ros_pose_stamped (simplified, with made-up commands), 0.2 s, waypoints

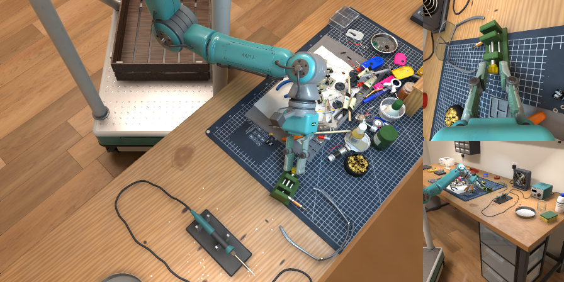R 782 437 31, 78 -8 -62, -47 -72 -50, 20. Camera 1132 247 858, -45 -1 -89, -1 100 -1
pose: {position: {x: 0.7822, y: 0.4369, z: 0.0314}, orientation: {x: -0.831, y: 0.348, z: -0.415, w: 0.128}}
gripper: {position: 0.0204}

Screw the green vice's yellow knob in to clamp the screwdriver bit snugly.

pose: {position: {x: 0.7830, y: 0.4377, z: 0.0320}, orientation: {x: -0.830, y: 0.349, z: -0.416, w: 0.126}}
gripper: {position: 0.0244}
